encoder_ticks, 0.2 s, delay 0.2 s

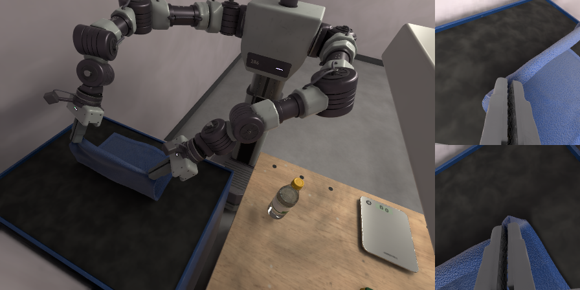R joints 98 46 -101 67 -58 -16 -54, 734 -430 121, 58 -18 -80, -30 -95 0, 5. L joints 94 4 -112 64 -16 -2 -73, 731 -157 125, 52 -65 -55, -78 -63 1, 4. Torso joints 804. Camera 934 97 613, -62 -21 -76, -41 91 9
3163,2568,903,2808,1392,1865,1435,5,3117,2095,770,2781,1865,2030,1214,4,804

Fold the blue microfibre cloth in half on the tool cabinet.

3160,2650,910,2938,1340,1871,1454,4,3162,2089,742,2892,1784,2004,1276,0,804
